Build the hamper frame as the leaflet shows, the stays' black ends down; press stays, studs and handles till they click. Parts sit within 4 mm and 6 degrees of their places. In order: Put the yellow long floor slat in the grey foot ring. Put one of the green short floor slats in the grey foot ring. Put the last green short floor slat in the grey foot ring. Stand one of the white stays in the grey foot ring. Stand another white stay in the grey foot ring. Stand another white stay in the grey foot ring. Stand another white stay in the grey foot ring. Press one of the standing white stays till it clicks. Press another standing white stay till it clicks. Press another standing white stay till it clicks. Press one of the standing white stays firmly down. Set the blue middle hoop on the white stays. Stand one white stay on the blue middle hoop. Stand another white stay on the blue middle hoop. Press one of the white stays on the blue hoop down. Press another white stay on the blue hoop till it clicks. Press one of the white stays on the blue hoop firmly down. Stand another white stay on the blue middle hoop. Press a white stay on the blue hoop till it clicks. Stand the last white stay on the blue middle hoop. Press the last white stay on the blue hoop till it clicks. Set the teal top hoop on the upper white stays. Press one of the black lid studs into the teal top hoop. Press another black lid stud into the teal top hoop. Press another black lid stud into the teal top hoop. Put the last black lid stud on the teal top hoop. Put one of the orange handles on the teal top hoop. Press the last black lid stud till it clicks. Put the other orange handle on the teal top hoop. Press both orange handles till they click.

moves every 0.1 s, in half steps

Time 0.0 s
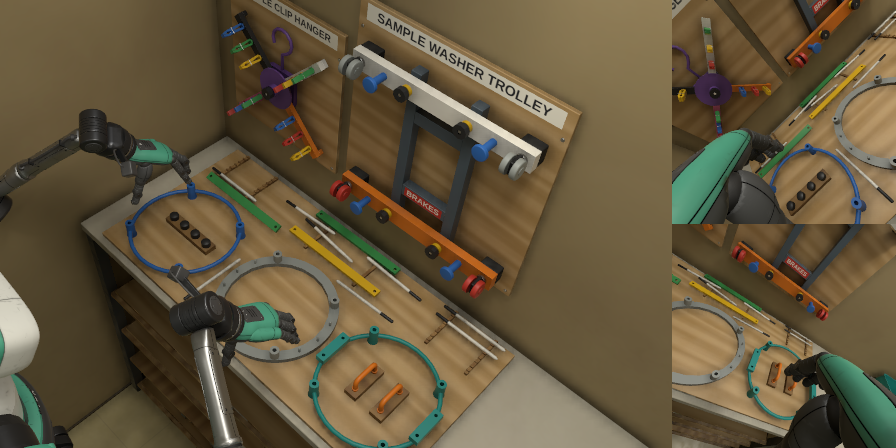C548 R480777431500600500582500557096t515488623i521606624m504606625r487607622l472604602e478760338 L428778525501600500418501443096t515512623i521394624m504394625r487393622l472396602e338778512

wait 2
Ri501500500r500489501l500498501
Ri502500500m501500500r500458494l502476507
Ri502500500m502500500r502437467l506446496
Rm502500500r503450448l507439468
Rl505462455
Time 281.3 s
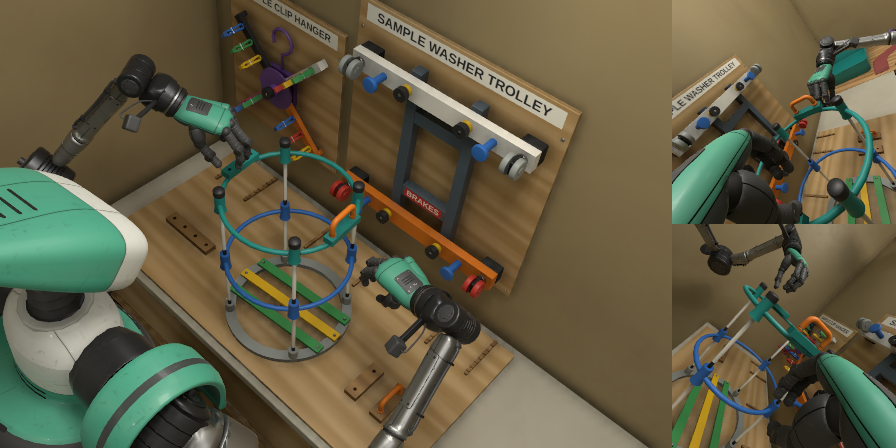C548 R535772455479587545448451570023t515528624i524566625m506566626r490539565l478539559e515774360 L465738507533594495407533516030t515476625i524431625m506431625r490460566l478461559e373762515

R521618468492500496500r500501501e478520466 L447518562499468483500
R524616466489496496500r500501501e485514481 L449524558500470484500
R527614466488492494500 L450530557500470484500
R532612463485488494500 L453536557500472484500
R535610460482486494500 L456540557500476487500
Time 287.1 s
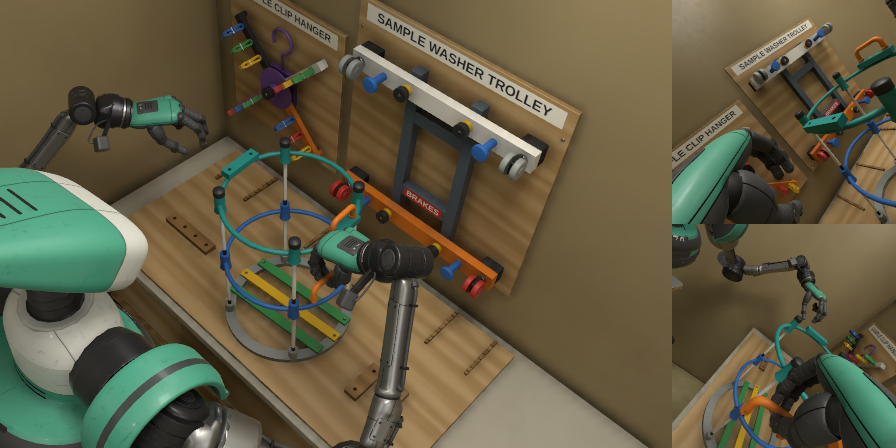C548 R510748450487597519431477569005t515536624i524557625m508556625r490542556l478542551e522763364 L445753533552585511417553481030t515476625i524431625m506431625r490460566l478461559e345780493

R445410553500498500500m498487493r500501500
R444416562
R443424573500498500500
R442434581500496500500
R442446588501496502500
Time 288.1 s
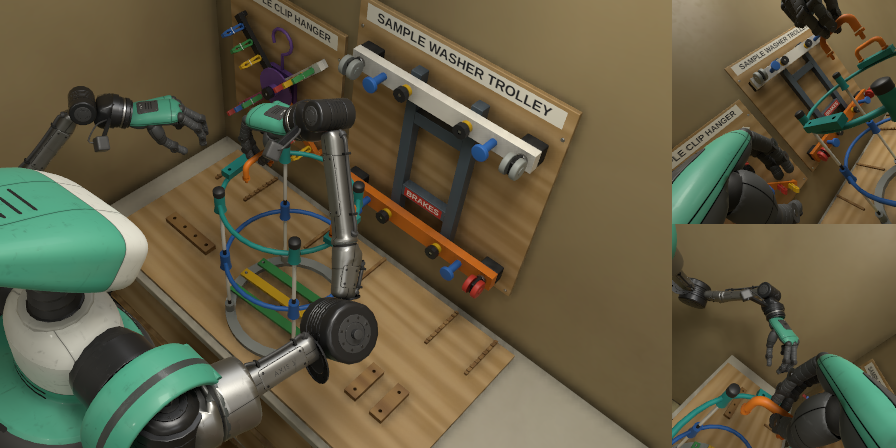C548 R478723497483597516426477563005t516536624i524557625m508556625r490543556l478542551e515738413 L445753533552585511417553481030t515476625i524431625m506431625r490460566l478461559e345780493

R455526604e460472552
R458536602502498503500i498492497e449486555
R467544582
R481550550503498500500
R494540522
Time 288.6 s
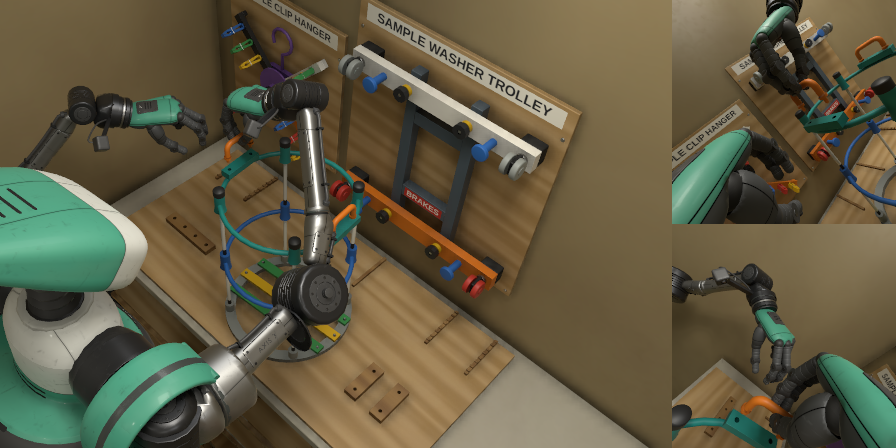C548 R469733517482597516425476561005t516536624i523557625m508556625r490543556l478542551e504734425 L445753533552585511417553481030t515476625i524431625m506431625r490460566l478461559e345780493

hold
R503504498
hold
hold
R498510504500498500500 L498500501
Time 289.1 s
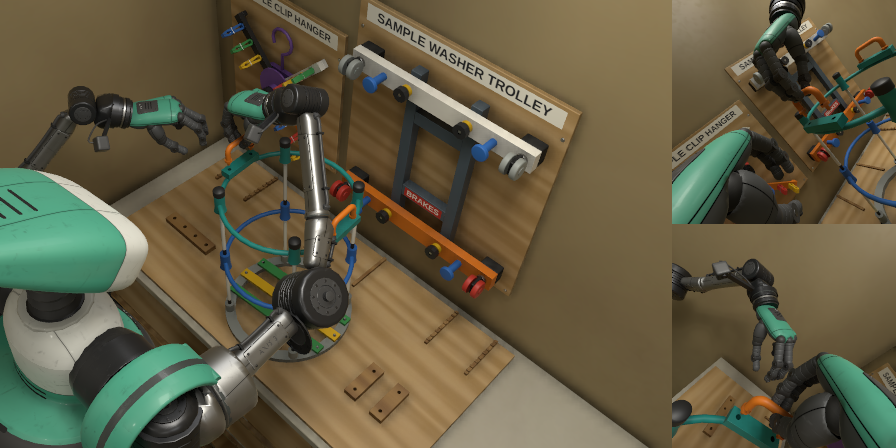C548 R469735518481597517425475561005t516536624i523557625m508556625r490543556l478542551e504736425 L445753533552585511417553481030t515476625i524431625m506431625r490460566l478461559e345780493

R499520506499496498500
R501522504
R500518503499498498500
R499510498
R499502498i499492497m497486493
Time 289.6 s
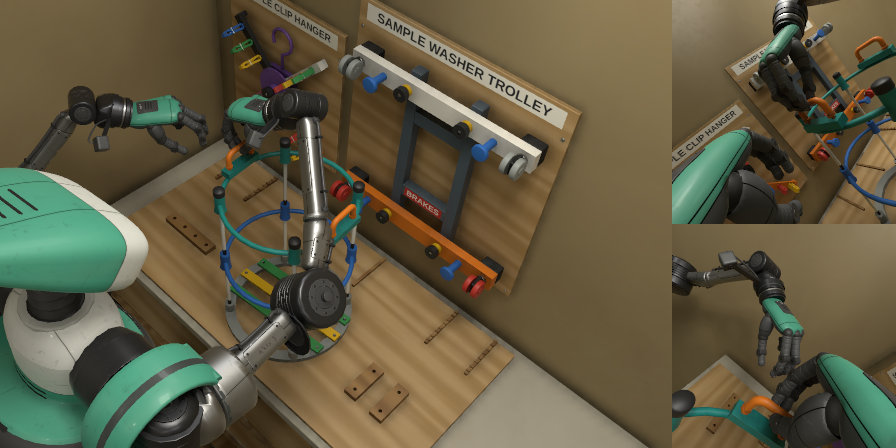C548 R469740518482597516423476560005t516536624i523557625m508556625r490543556l478542551e503737426 L445753533552585511417553481030t515476625i524431625m506431625r490460566l478461559e345780493

hold
hold
R500502500
R500506500
hold
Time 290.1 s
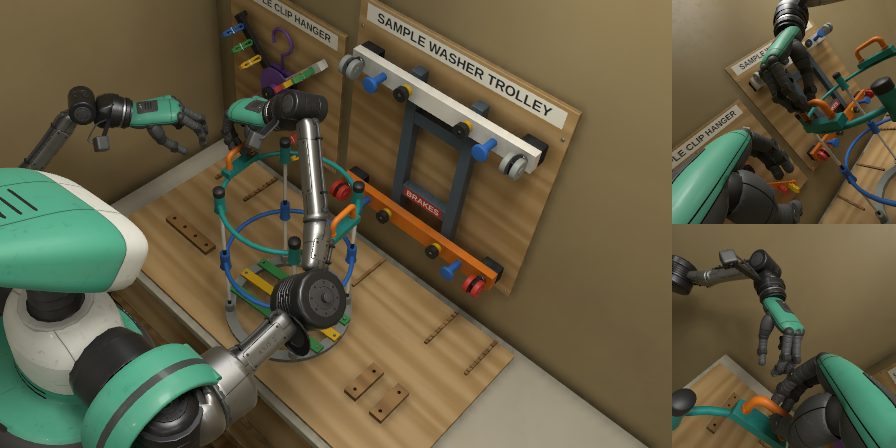C548 R469740518482597516423476560005t516536624i524557625m507556625r490543556l478542551e503738426 L445753533552585511417553481030t515476625i524431625m506431625r490460566l478461559e345780493

hold
hold
Rt501511497i499496499m499493497 L508490494498502501500t500498499i500499500
Rt500501500i500499500m500499500 L516482485497502500500t501492499i500502500m500502500
Rt500499500i500501500m500501500 L524472479494504499500t500497500i500501501m500501501
R502496499t500499500i500502500m500502500 L529464472490504500500t500497500i500501500m500501500
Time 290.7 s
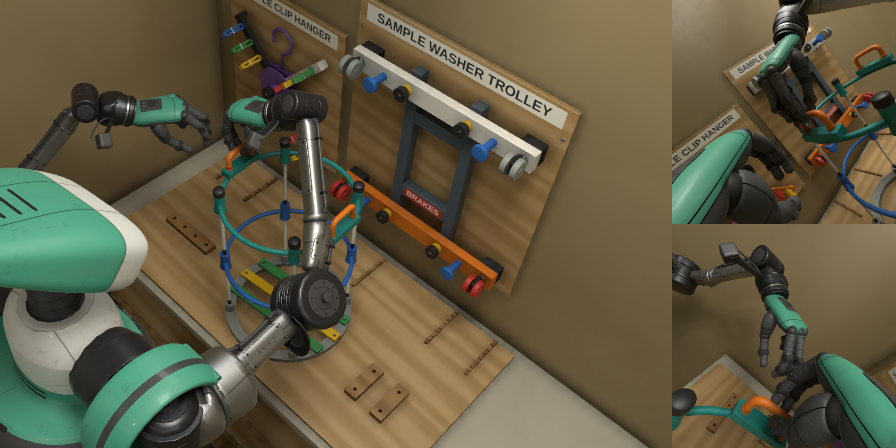C548 R469740518482597516423476560008t516534625i524558625m507557626r490543556l478542551e503738426 L448749530552585508417553481024t516471624i524432625m506432625r490460566l478461559e347778497

R503486498t500499499i500503499m500502499 L530456467488506501500t501490497i499506498m500506498r500500498l501500498
R505472493t500498500i500503500m500503500 L530454461487506500500t500501500i500502500m500502500r500500501l501500500
R510464487500504503500t500493500i500507501m500508500r500499502l501498502 L531454458487506500500r500500501
R518466478502512506500t500494500i500506501r500498506l500499503 L532454457487506500500
R535478460504528512500m499505500r500499505l501498505 L535458454490506500500l500500501
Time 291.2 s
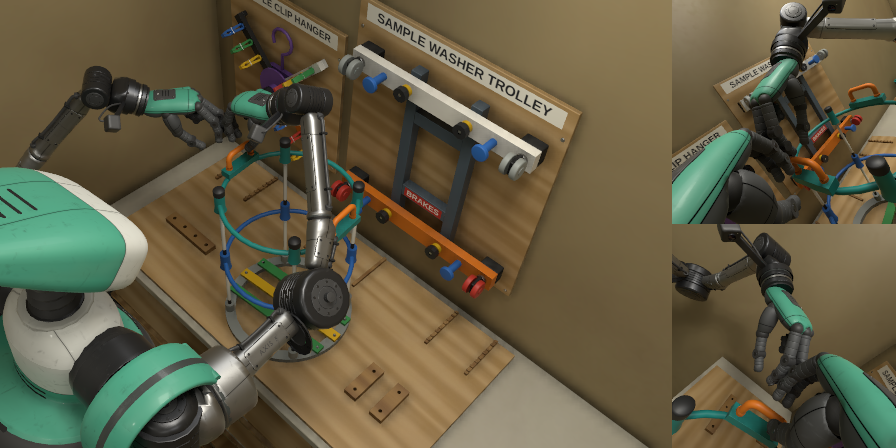C548 R471733516481597517426474563021t516528625i524565626m507565625r490541559l478541553e505736424 L456737519551586495415549480023t515471624i524434626m506434625r490460566l479461559e353768507

R548494445505540519500r500499503l500499504 L541468452490504500500e547482524
R558508434507546522500r500500502 L550482453490504500500
R560518430507548522500r500500502l500500502 L555496457490502500500
R560524430506548523500r500500502e545558386 L554512465492500499500
R560526430506548523500r500500502l501500502 L553524474493500498500
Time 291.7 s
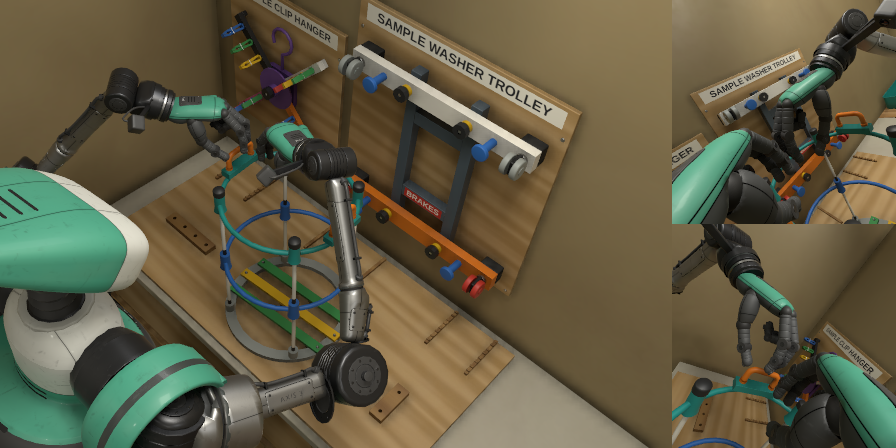C548 R487736499473591533465459584024t515527624i524566626m506566625r490541563l478540557e520752398 L470734507550585487414547478023t515472624i524434626m506434625r490460566l479461560e366766512

R565528431504548522500r500500502 L546530481494500499500
R568526434503546520500 L540528486
R556518448502536516500r500499501l500499501 L529522492497500500500
R540510466501524512500 L520516497
R520504484501512504500 L510508500
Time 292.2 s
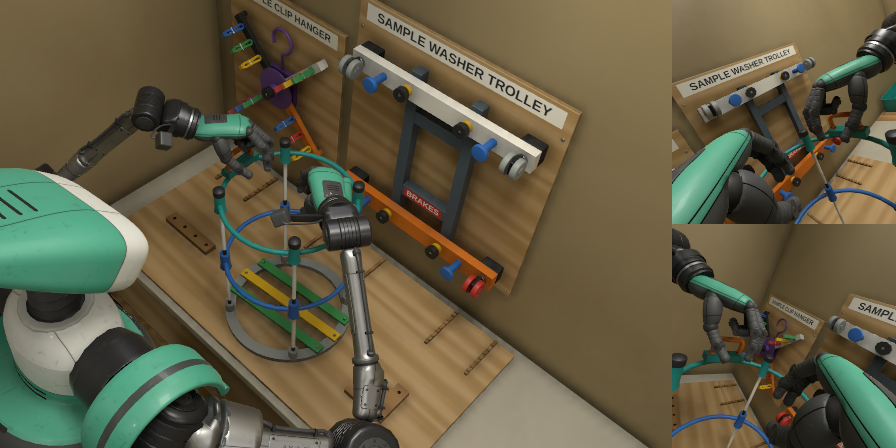C548 R502741484473584546505453588024t515527624i524566626m506566625r490540566l478539559e523760372 L480741503550585483414546477023t515472624i524434626m506434625r490460566l479461560e372769511

hold
L498500501
hold
L497496500
L485474504
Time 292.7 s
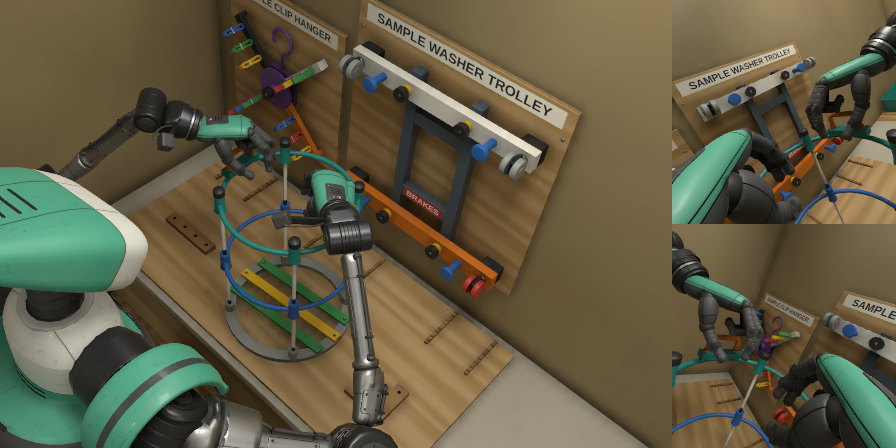C548 R503741484474584547507453588024t515527624i524566626m506566625r490540566l478539560e523760371 L480741504550585483414546477023t515472624i524434626m506434625r490460566l479461560e372769511

L473456508
L479466506
hold
hold
hold
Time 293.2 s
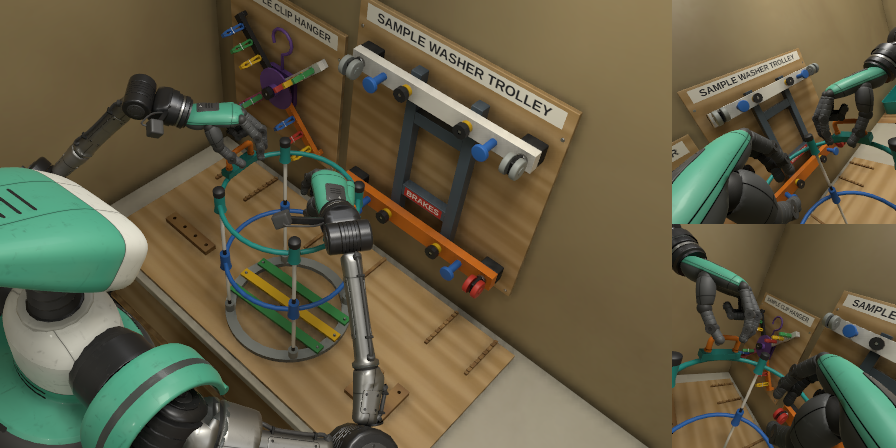C548 R503741484474584547507453588024t515527624i524566626m506566625r490540566l478539560e523760371 L476735505550585483415546477023t515472624i524434626m506434625r490460566l479461560e372766512

hold
hold
Lt504499500i500495500m500499500
Lt527488498i502475500m500488503r500501504l500500501
Lt546468485i503453494m500455502r499491534l499500516
Lt545450469i502437477m499437493r494449553l493479540
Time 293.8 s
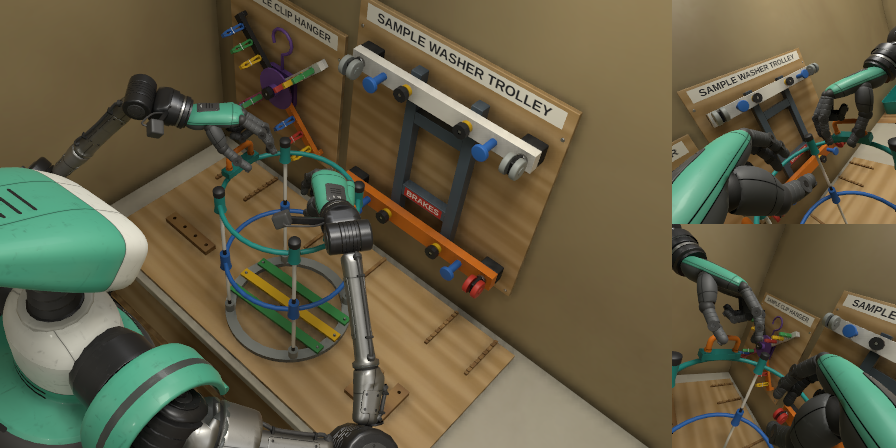C548 R503741484474584547507453588024t515527624i524566626m506566625r490540566l478539560e523760371 L476735505550585483414546477037t553453617i526397624m507404630r489459589l478462570e372766512

Lt521443458m498432475r493405531l483437536
Lt495452461i500475482r494412500l481423510
Lt488473478i500491492l486443488
Li500493493m499493493l497474484
Lt494497500r500492492l501491492
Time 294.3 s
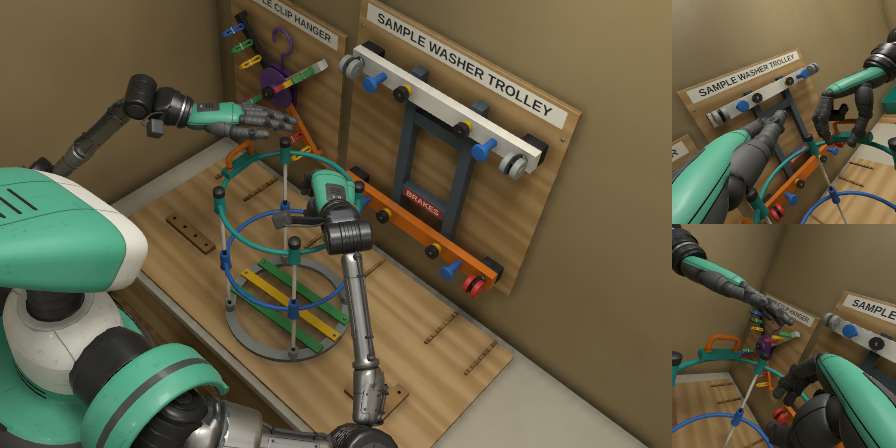C548 R503741484474584547507453588024t515527624i524566626m506566625r490540566l478539560e523760371 L476735505550585483415546477030t559397574i527358599m504347603r483362604l460380588e372766512

R505486493 Lr500493493l501496495
R512464480
R516448472 Ll500499499
R515448470 L499498498t501500500
R510460477
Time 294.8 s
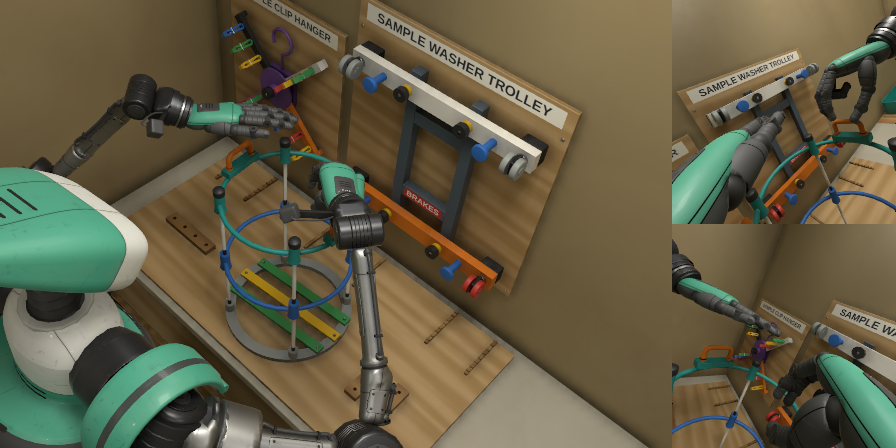C548 R506731478474584547507453588024t515527624i524566626m506566625r490540566l478539560e525756370 L476734505550585483415546477030t557397575i527357597m504346602r482355597l460377585e372766512

R504480489 Lt499500500
R502496499498500501500 Lt497499500
hold
Lt499499500
Rt504502500i500505500m500501500 Lt501500500
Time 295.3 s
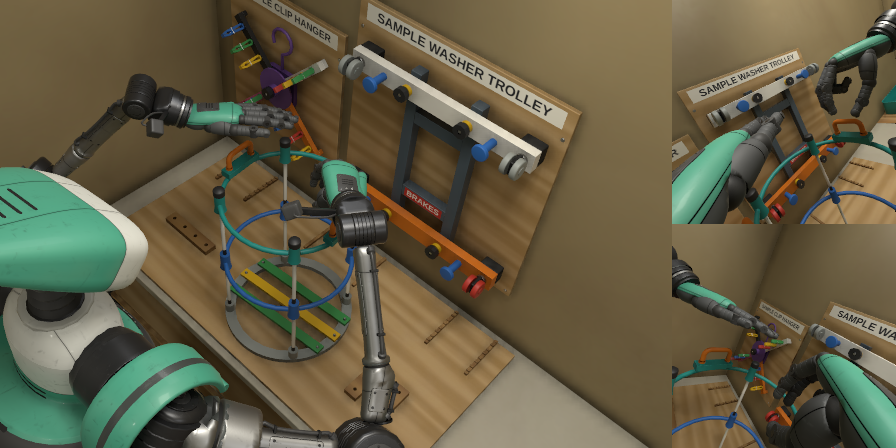C548 R507730478474585546507454588024t516527624i524566626m506566625r490540566l478539560e525755370 L476734505550585483414546477030t555396575i527357597m504346602r482355597l460377585e372766512

Rt527513498i502525500m500512503r500499504l501500501
Rt546533485i502547494m500545502r499509534l500500514 Lt499500500
Rt545550469i502563477m499563493r494550554l492523541 Lt500500499
Rt520557458i500546477m498568474r493595532l483564537 Lt501500500
Rt493548463i500525482r494594496l481577512 Lt501500500
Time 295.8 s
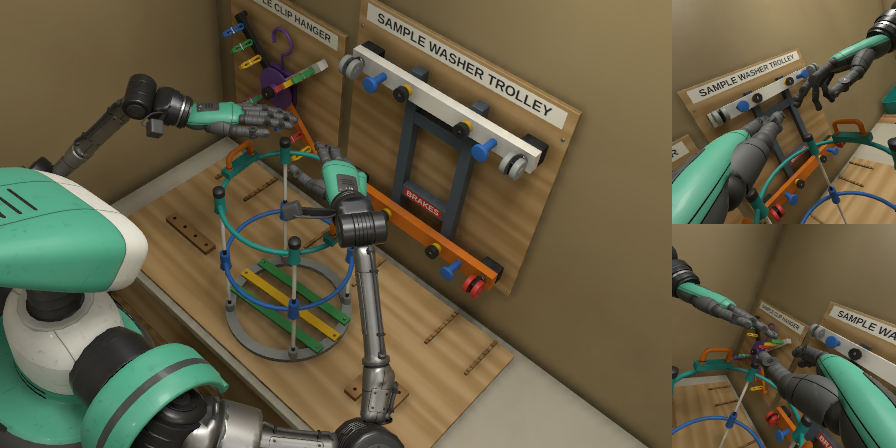C548 R507730478474585546507454588038t570585589i526635606m505641613r484610620l467580606e525755370 L476734505550585483415546477030t556396574i527357597m504346602r482355597l460377585e372766512

Rt491525478i500508492l487557487
Rt493510492i501506493m499507493l497522487
Rt494503499m500503497r500505495l500508493 Lt501500500
R491532512t495502500l501506495 L508522497
R476592537502502499500 L521562494
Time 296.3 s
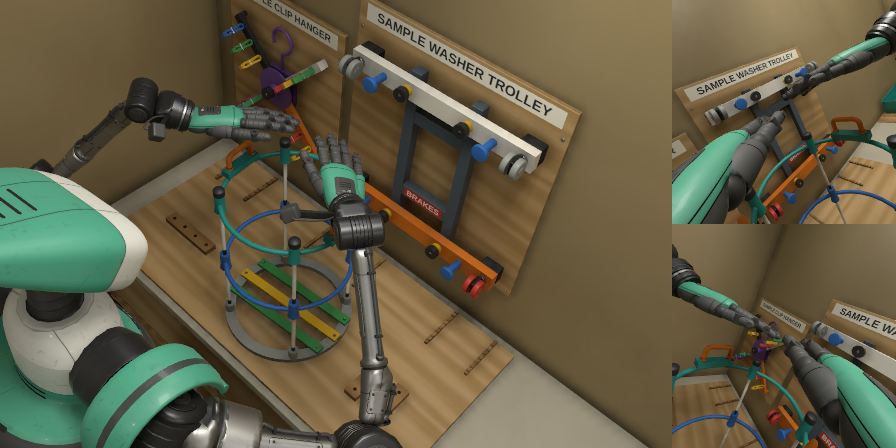C548 R505735480474585547507453588029t556604574i527643597m505653602r483645598l460622586e525756370 L478738504551585483415546477030t557397574i527357597m504346602r483355597l460377585e372767512

R474612541 L522580493t499500500
R484582522500500500500l500500499 L512566496
R497550505 L504546499
R499534498 L500534500
R499530498 L499528498t498499500
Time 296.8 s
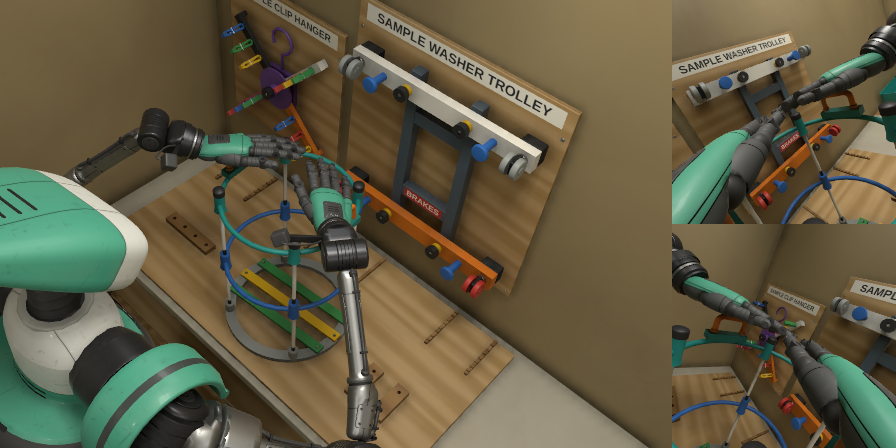C548 R502753484474584547507453588029t555604574i527643597m505653602r483645598l460623585e521765367 L480753503551585483415546477030t556396574i527357597m504346602r483355597l460377585e367774507

R500528500 L499528498t500500501
R500526500 L500526500t501500500
R500532500 L500528500t501500500
R501538502 L503536500
R500544503l500499501 L506542501t499500500
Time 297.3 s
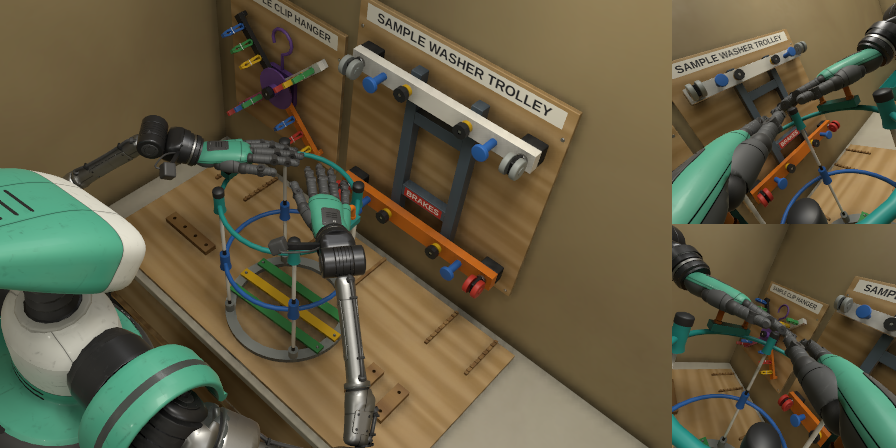C548 R503756484478585547505452588029t555604574i527643597m505653602r483645598l460623585e520765366 L479756504550585487414547479030t556396574i527357597m504346602r483355597l460377585e365775506

R500546503 L506544501t501500500
R499546506l500499501 Lt499500500
Rl500499502
hold
Rl500500501
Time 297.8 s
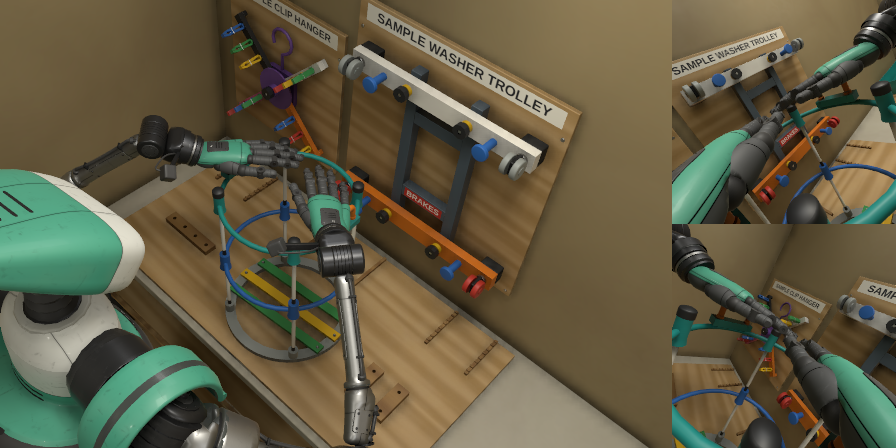C548 R503756483480587546503453588029t555604574i527643597m505653602r483645598l460621587e521765366 L479757504549587489413546481030t555396574i527357597m504346602r483355597l460377585e365774506

R498522504501502514500l499501499 L506520498488498497500
R500488503502500506500 L503486500496500498500
R500462500505500503500l500499501 L498462501499500496500l499500500
R500448490l500501499 L494450502
R504450463507502505500 L472456507l500499500
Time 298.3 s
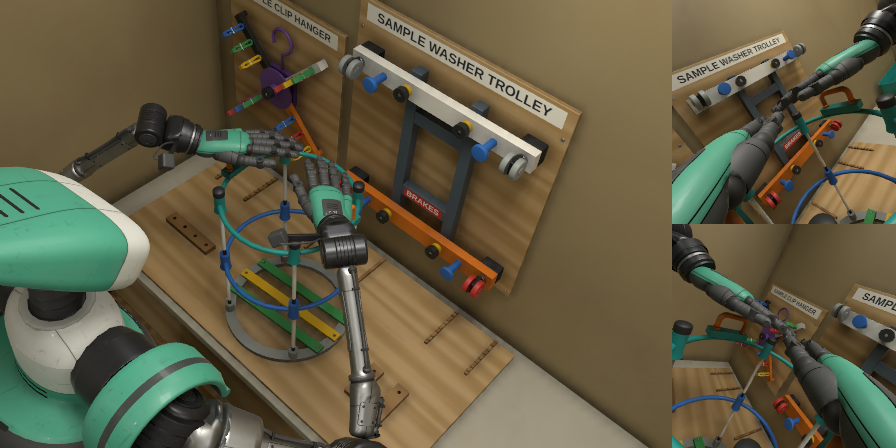C548 R503749482480586547502453588029t555604574i527643597m505653602r483645598l460623586e522763367 L478749505548587489413546482030t555396574i527357597m504346602r483355597l460377585e367772509

R514458430509500508500 L444464516
R523464406510500510500 L425470528498498497500e437490491
R531470394510500510500 L419478533e432492485
R530482395 L420484535e437494481
R522494404496500498500 L425488534
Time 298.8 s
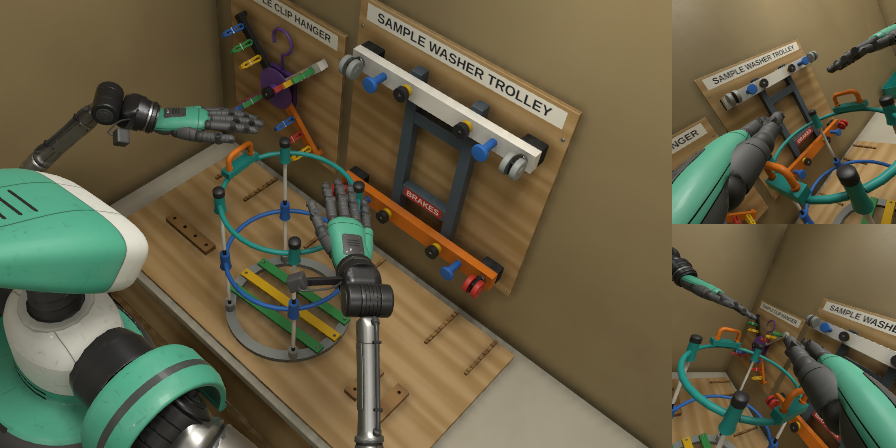C548 R510741456476581553506447585029t555604574i527643597m505653602r483645598l460623585e518756340 L458743513551586489415548479030t555396574i527357597m504346602r483355597l460377585e351769506

R510504419488498491500e467476429 L432492530
R501508433487498493500e470518465 L442498523501502504500
R499508450491500495500 L454502516
R502506473495500497500 L476502509
hold
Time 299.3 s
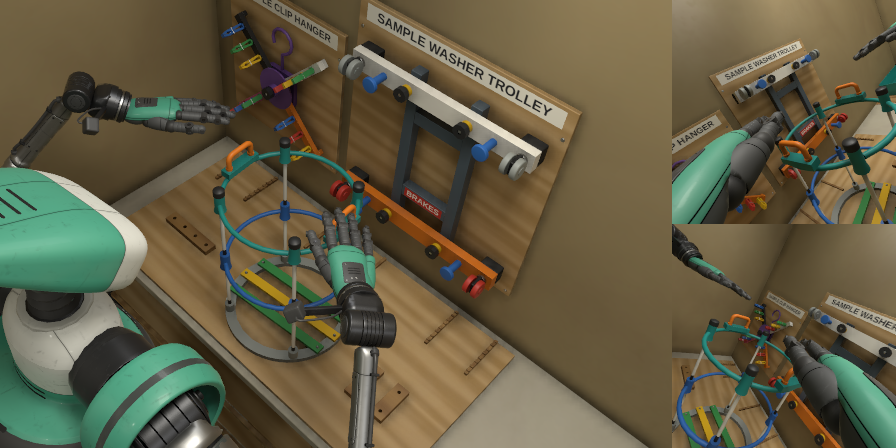C548 R511743443480586547503453588029t555604574i527643597m505653602r483645598l460623585e511757329 L446743518549586489414547480030t555396574i527357597m504346602r483355597l460377585e344771501

R502500499
L500502500500500500500
L500500500
hold
hold
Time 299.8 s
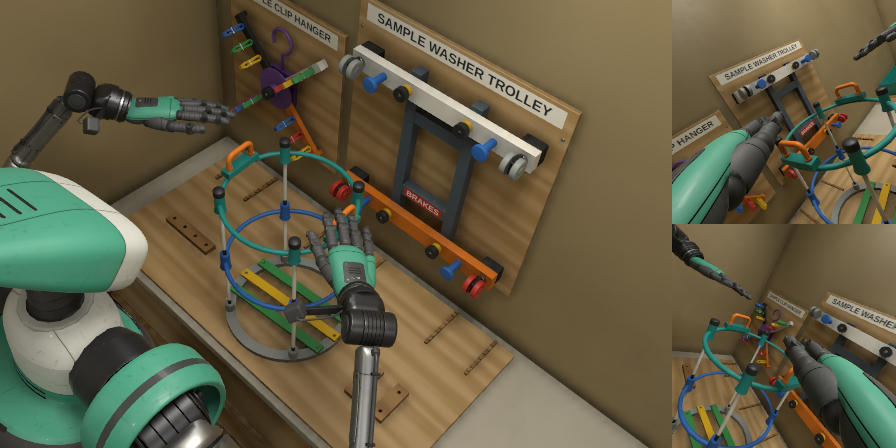C548 R511743443480586546503453588029t555604574i527643597m505653602r483645598l460623585e511757329 L446743518549586489414547480030t555396574i527357597m504346602r483355597l460377585e344771501

hold
hold
hold
hold
hold
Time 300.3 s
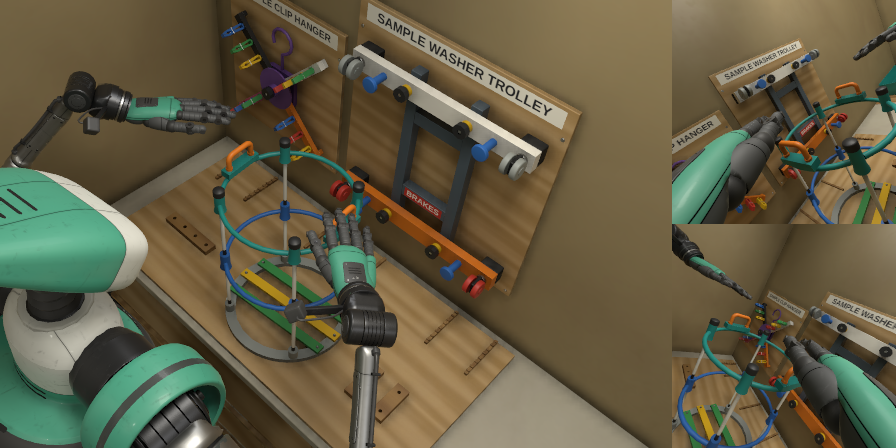C548 R511743443480586546503453588029t555604574i527643597m505653602r483645598l460623585e511757329 L446743518549586489414547480030t555396574i527357597m504346602r483355597l460377585e344771501

hold
hold
hold
hold
hold
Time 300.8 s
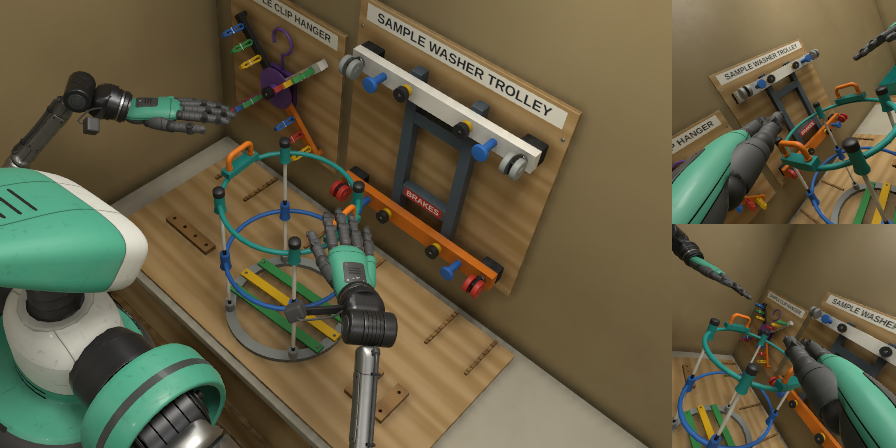C548 R511743443480586546503453588029t555604574i527643597m505653602r483645598l460623585e511757329 L446743518549586489414547480030t555396574i527357597m504346602r483355597l460377585e344771501

done
